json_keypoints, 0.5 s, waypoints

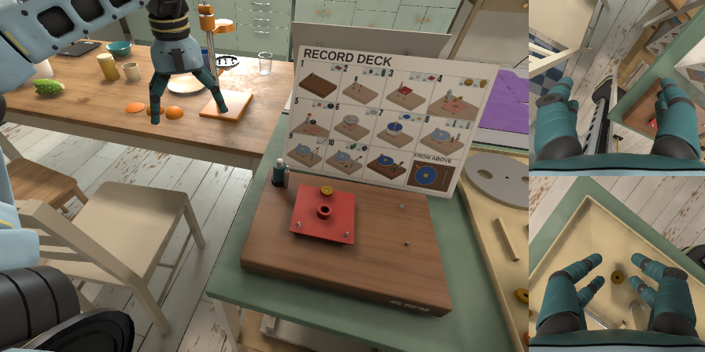R 501 -580 56, -27 -33 -91, -76 65 0, 38, tips 19 -27 131, 19 27 131, -19 27 131, -19 -26 132. L 468 378 215, -1 1 -100, 71 -70 -1, 112, tips 19 66 131, 19 -66 131, -19 -66 131, -19 66 131. Base. Camera 126 36 492, 62 31 -72, 45 -89 0
{"right": {"points": [533.6, -541.0, 164.4, 523.0, -598.6, 55.8, 479.0, -561.4, 55.6], "thumb": [18.6, -27.0, 131.3], "index": [18.6, 26.8, 131.0], "middle": [-18.6, 26.5, 131.0], "ring": [-18.6, -26.4, 131.6]}, "left": {"points": [468.9, 377.7, 334.7, 515.0, 332.1, 214.1, 421.4, 424.7, 215.2], "thumb": [18.6, 66.1, 131.0], "index": [18.6, -66.1, 131.0], "middle": [-18.6, -66.1, 131.0], "ring": [-18.6, 66.1, 131.0]}, "base": [0.0, 0.0, 0.000]}

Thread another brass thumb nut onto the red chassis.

{"right": {"points": [532.6, -540.4, 148.9, 522.0, -598.1, 40.3, 477.9, -560.8, 40.1], "thumb": [18.6, -26.6, 131.0], "index": [18.6, 27.7, 131.3], "middle": [-18.6, 26.4, 131.0], "ring": [-18.6, -26.7, 131.6]}, "left": {"points": [468.2, 378.5, 334.8, 514.3, 331.6, 214.8, 421.6, 425.1, 214.8], "index": [18.6, -66.2, 131.0]}, "base": [0.2, -0.2, 0.001]}
